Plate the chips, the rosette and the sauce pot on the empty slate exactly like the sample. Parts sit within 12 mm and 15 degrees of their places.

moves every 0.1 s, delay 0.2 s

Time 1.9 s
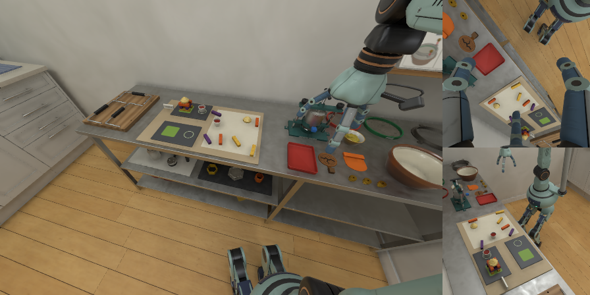C549 R574570324500600501401500486142t500418647i571541647m429541647e549512242

hold
B501501500
B504504500
B507509500
B510514500
B514518500
B518522500
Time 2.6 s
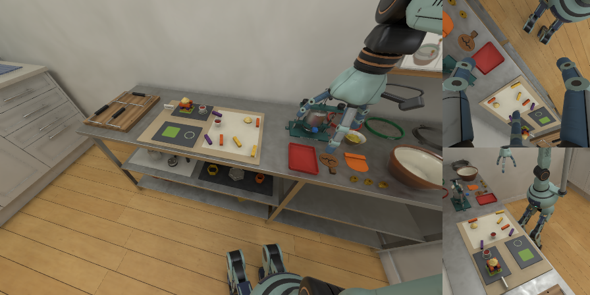C549 R574570324500600501401500485142t500418647i571541647m429541647e549512242

B520525500
B522528500
B525531500
B527533500
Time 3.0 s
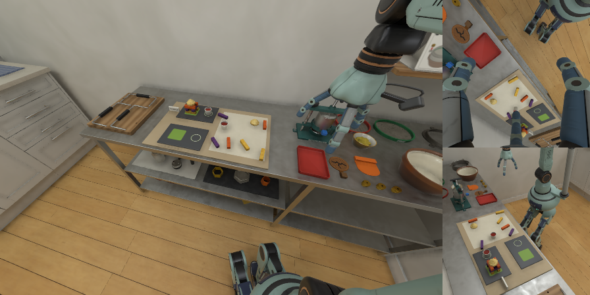C549 R574570324500600501401500485142t500418647i571541647m429541647e549512241

B528534500
B529536500
B529537500
B529537499
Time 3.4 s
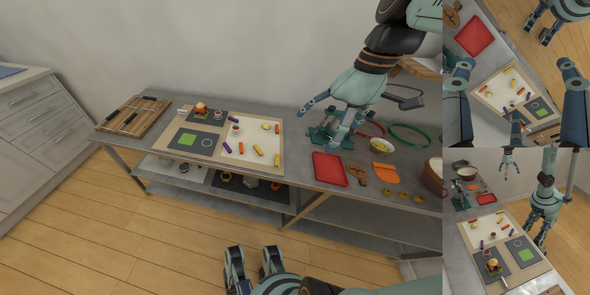C549 R574570324500600501401500486142t500418647i571541647m429541647e549512241

B529537499
B528536500
B527534500
B526532500
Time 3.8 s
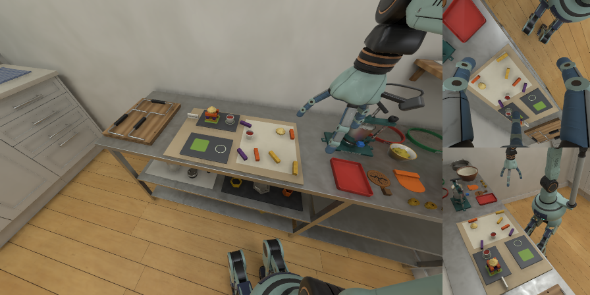C549 R574570324500600501401500486142t500418647i571541647m429541647e547512243

B525530500
B522527500
B519524500
B516520500
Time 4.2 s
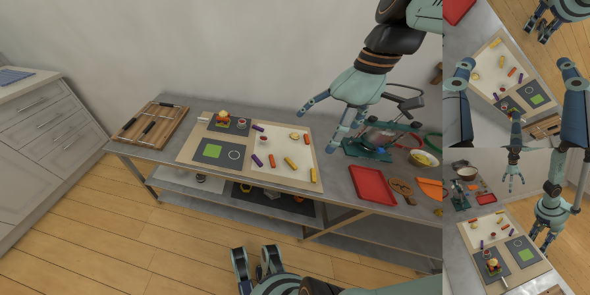C549 R574570324500600501401500486142t500418647i571541647m429541647e548512242

B513516500
B509512500
B506508500
B503504500
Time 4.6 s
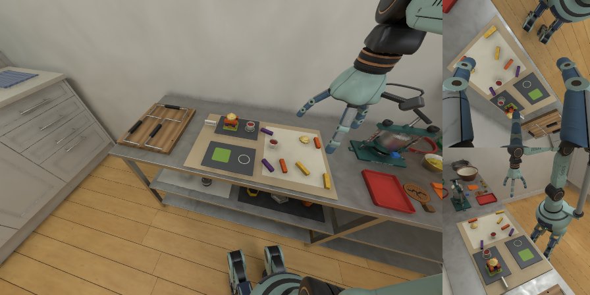C549 R574570324500600501401500486142t500418647i571541647m429541647e550512241

hold
hold
hold
hold
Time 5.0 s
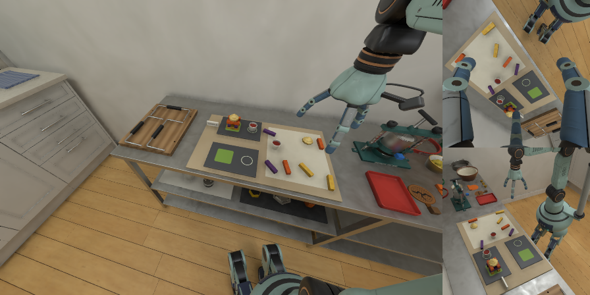C549 R574570324500600501401500486142t500418647i571541647m429541647e550512241

R505507500500502500500t500503500i497498500m503498500
R511516500500503500500t500512500i490494500m510494500
R516524500500505500500i490494500m510494500
R520529500500506500500t500510499i491495499m509495499
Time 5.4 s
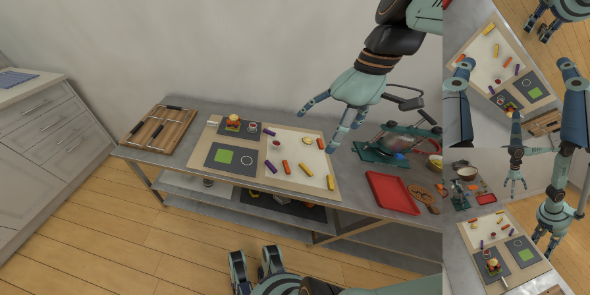C549 R576572324500600501401500487142t500420647i569540647m431540647e549512242

R521531500500507500500t500507499i491495499m509495499
R522532500500507500500t500506500i490495500m510495500
R522531500500507499500t500506500i489494500m511494500
R522532500500507499500t500506500i489494500m511494500
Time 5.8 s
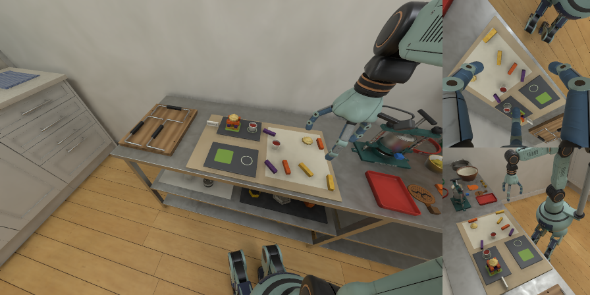C549 R583583324500600501400500495118t500432646i558533647m442533647e550512245

R521532500500506500500t500507500i490494500m510494500
R522532499500506500500t500508500i490494500m510494500
R522532500500507499500t500508500i490494500m510494500
R521531500500507499500t500509500i490494500m510494500
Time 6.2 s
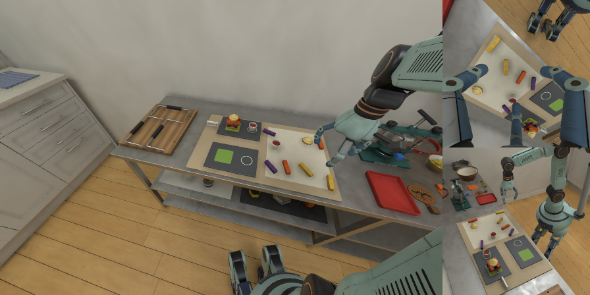C549 R593597324499600500400499506093t500440646i545526646m455526646e553513251

R521531500500507500500t500509500i490494500m510494500
R522531500500507500500t500511500i490494500m510494500
R522532500500507499500t500512500i496497500m504497500
R521533500500507499500t500512500i496497500m504497500
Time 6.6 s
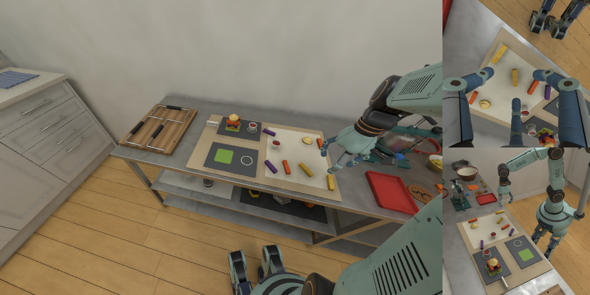C549 R603611324499600500401499516069t500451646i534520647m466520647e558515259

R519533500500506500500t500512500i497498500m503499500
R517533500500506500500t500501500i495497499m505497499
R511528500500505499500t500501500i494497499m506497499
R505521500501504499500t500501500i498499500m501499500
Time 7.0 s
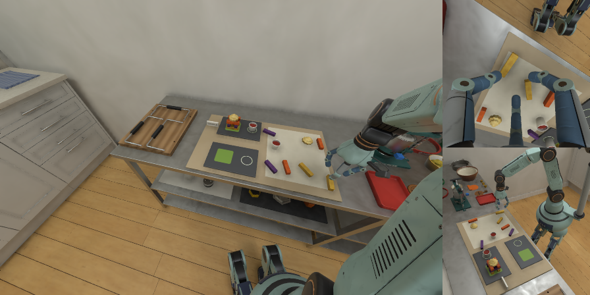C549 R612626324499600500404499526050t500465646i528516647m472516647e565519268

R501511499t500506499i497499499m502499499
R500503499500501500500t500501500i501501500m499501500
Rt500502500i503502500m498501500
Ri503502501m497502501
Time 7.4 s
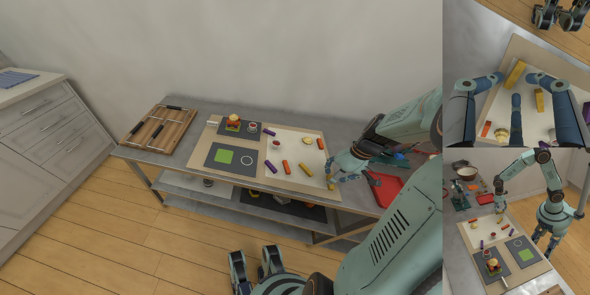C549 R615635324500600500405500532041t500469646i523513646m476514646e569521272

R500499501m498501501
R499497505500499500500
R498495510
R497500514500499500500
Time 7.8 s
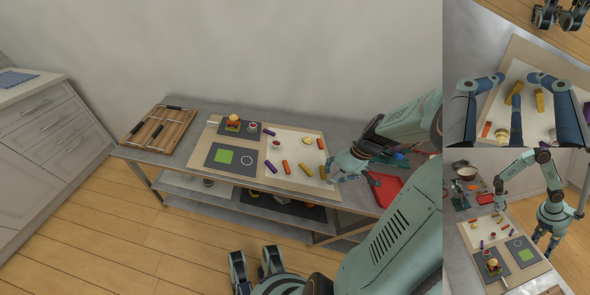C549 R615635324500600500405500533044t500469646i526515646m474515646e569522272

R497506516
R498506511500499500500
hold
R500500500
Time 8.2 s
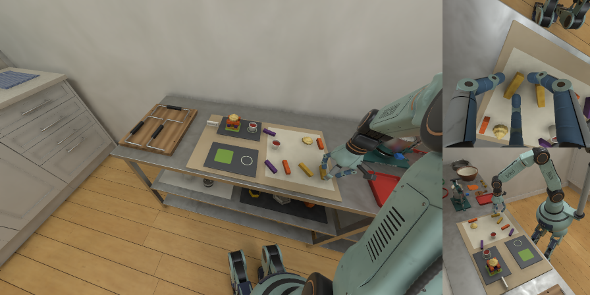C549 R614635330500600500405500531044t500469646i526515647m474515647e570523275

hold
R500500501
R499500505
R499500509
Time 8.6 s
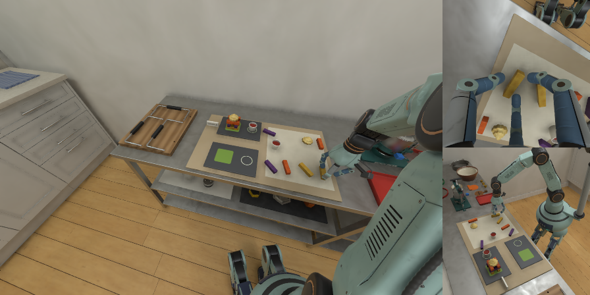C549 R614635331500600500405500530044t500469646i526515647m474515647e570524276

R499501511
R498501511500499500500
hold
R500500502
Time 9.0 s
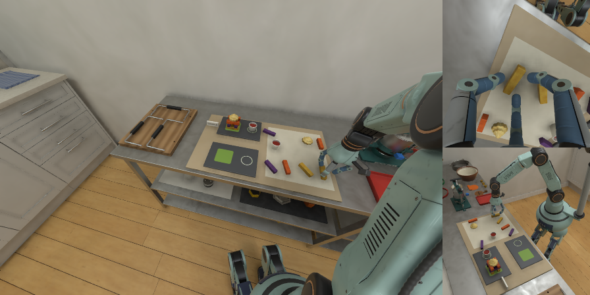C549 R614636334500600500405500530044t500469646i526515647m474515647e571525278

hold
hold
R500506500
R500511501
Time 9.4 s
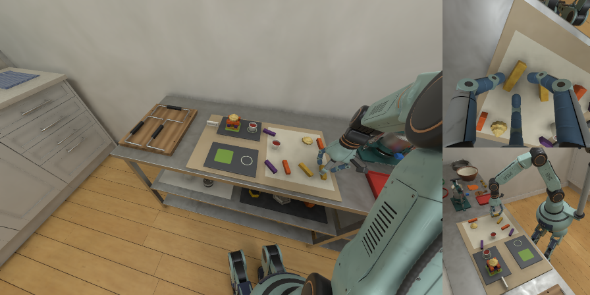C549 R613636336500600500404500530044t500469646i526515647m474515647e571525279

R500513501
R500511500
R500506500
R500502500
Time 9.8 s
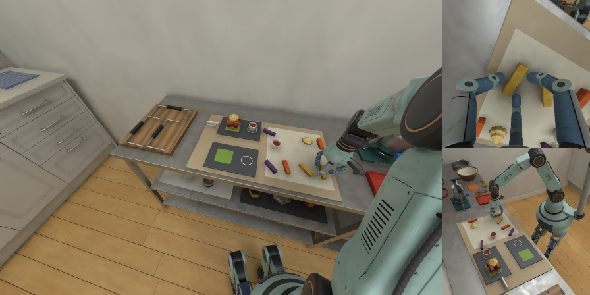C549 R613640336500600500404500530044t500469646i526515647m474515647e572527280

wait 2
Rt500511500i490494500m510494500
hold
Rt500512500i489494500m511494500
Rt500502499i496498498m504498498
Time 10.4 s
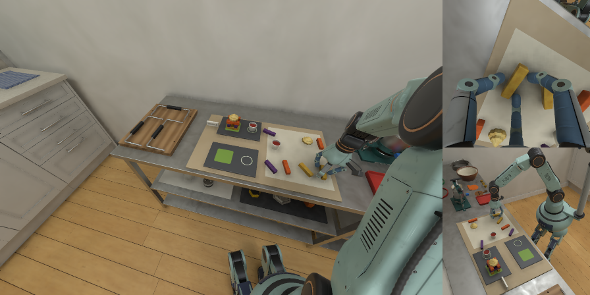C549 R613641336500600500404500530041t500471646i525515647m475514647e572527281

Rt500502499i497498498m503498498
Rt500505498i496496498m504496498
R500495500i497497499
R500485500
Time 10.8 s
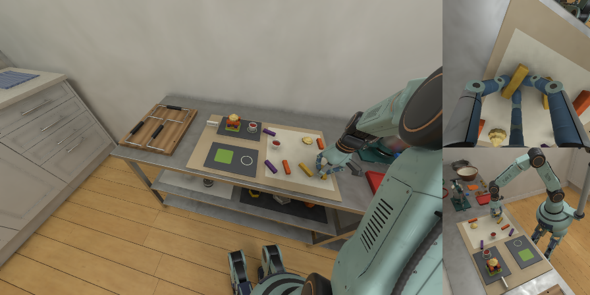C549 R614641336500600500404500530024t500479646i516510646m484510646e572527281

R490478503500504500500i498497499m502497499
R473475507500511500500
R459480511500516500500
R451490514500520500500
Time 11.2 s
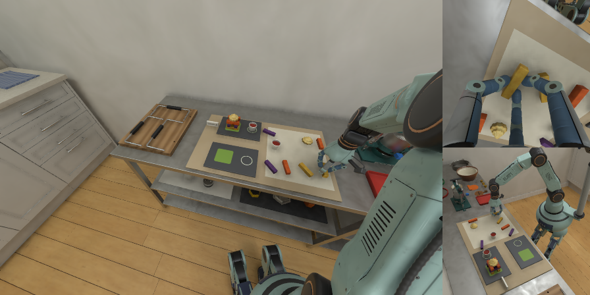C549 R612636337500600500405500532021t500480647i515510646m485510646e570525279

R449498514500521500500
R447499514500521500500i499496499m501496499
R446499514500522500500
R448499514500522501500
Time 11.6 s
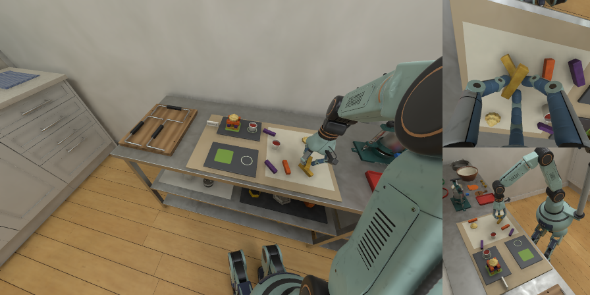C549 R589630343501600500420500560021t500480647i515510646m485510646e560522275

R448499515500522501500
R447500515500522501500
R447500514500521501500
R448499514500521501500
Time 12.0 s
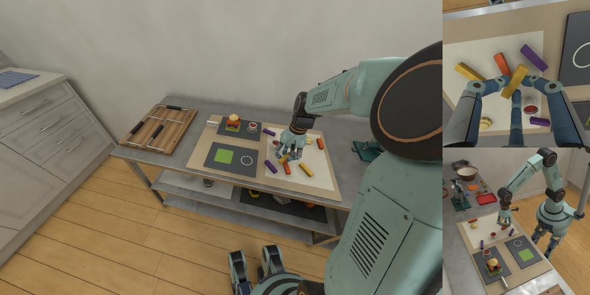C549 R568630349501600500441501581021t500479647i515509646m485509646e555522276

R448499514501522500500
R447500514501522500500
R447499514500522501500
R448499514500522501500
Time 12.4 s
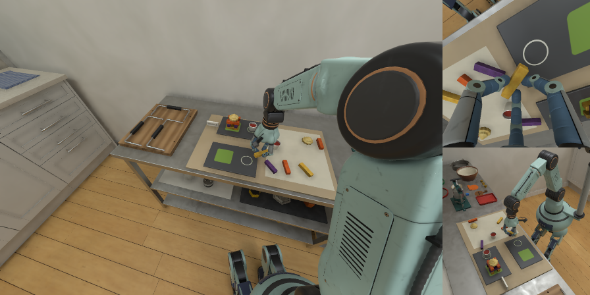C549 R542630356501600500474500597021t500479647i515509646m485509646e547526282

R448500515501521501500
R448501514501521501500
R457503511500518500500
R470506508500514500500
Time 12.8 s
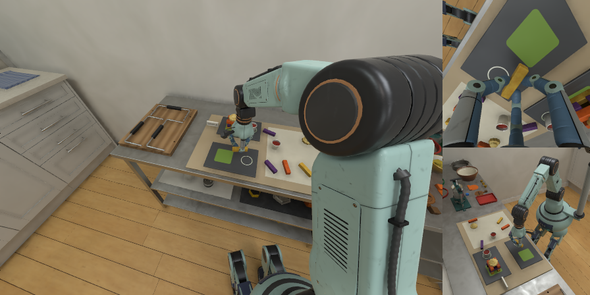C549 R522629361500600500503500600021t500479647i515509646m485509646e541530286

R484507505500509501500
hold
hold
hold
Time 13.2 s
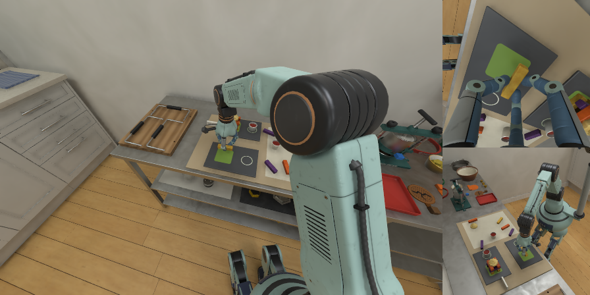C549 R508631365500600499524500597021t500479647i515509646m485509646e535535291

R500500500
R500501500
R502509501
R503517501
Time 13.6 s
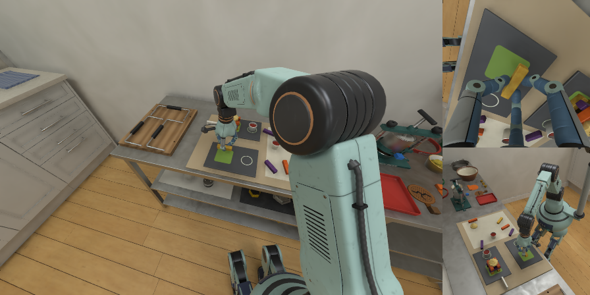C549 R508632365500600500525500597021t500479647i515509646m485509646e535535291

R502519501
R501516500
R501509500
R501502500501500500500
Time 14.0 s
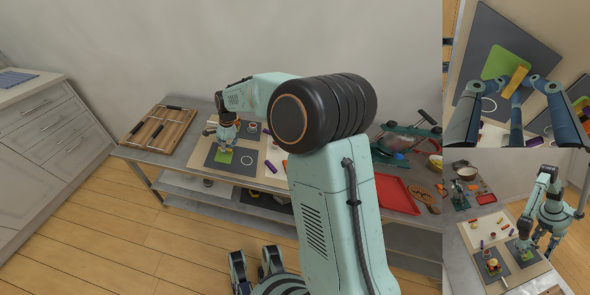C549 R508637366500600499525501597021t500479647i515509646m485509646e535537293

R500501500
hold
Rt500504499i499498500m501498500
Rt500501500i500499500m500499500
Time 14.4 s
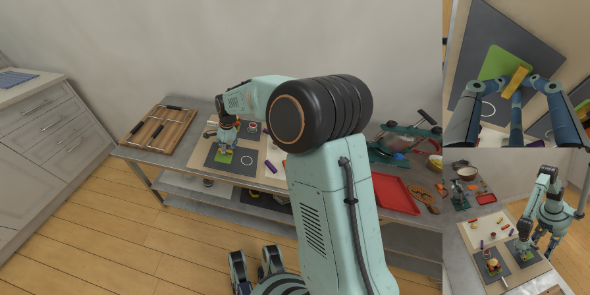C549 R509640366500600500525500597021t500480647i515509646m485509646e535537294

Rt500499500i501501500m499501500
Rt500497500i503501500m497501500
Rt500495500i505502500m495502500
Rt500494499i507503500m492504500
Rt500496499m494503500
Rt500499500
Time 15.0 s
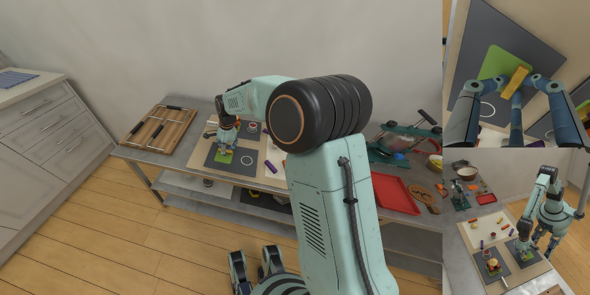C549 R509640366500600500525500597029t500475647i518511646m482511646e535537294

R500498500
R500490500
R503481500500501500500
R517477496500505500500
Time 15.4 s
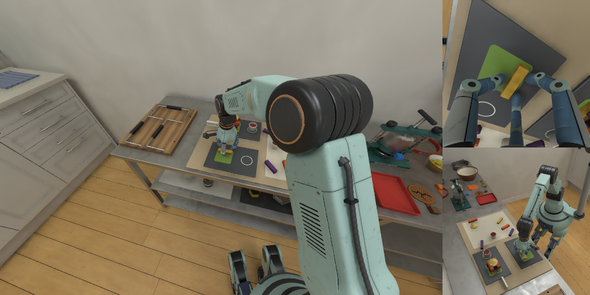C549 R509639366500600500525500597037t500473647i523513646m477513646e535537294

R533478491499509500500
R545486488499512500500
R550495486500514500500
R551500486500515500500
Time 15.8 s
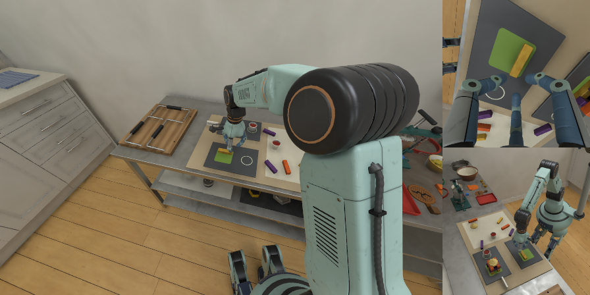C549 R519630363500600500534500594037t500473647i523513646m477513646e539532289

R551501485500514499500
R551501486499514499500
R551500486499515499500
R551500486500515499500
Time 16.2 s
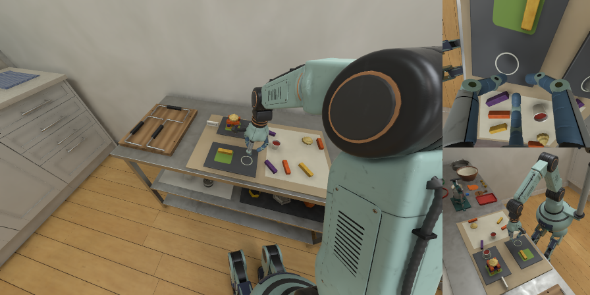C549 R544630356499600500556500583037t500473647i523513646m477513646e549525281

R552501485500514500500
R552501485500514500500
R552501486500515499500
R551501486499515499500
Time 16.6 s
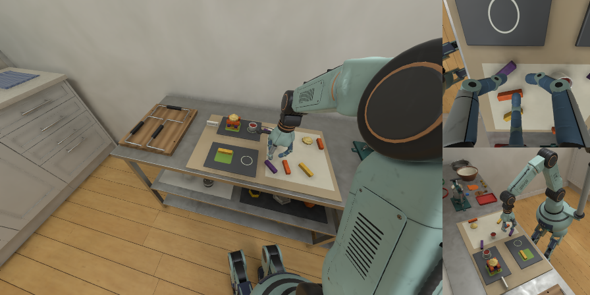C549 R564630350499600500571500570037t500473647i523513646m477513646e554523277

R551501485499514499500
R550503486499514499500
R546507487500514499500
R532512491500511499500
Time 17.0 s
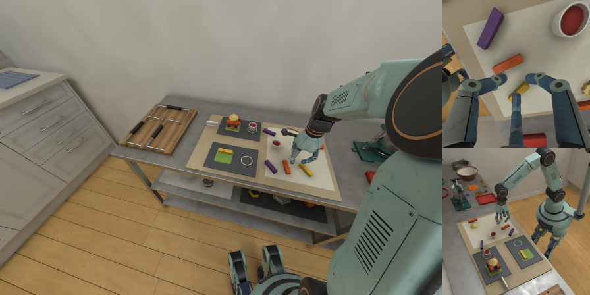C549 R586630343499600500585501553037t500473647i523513646m477513647e560522275

R516515495500507499500
R505510499
R501504500
R500500500500500500500
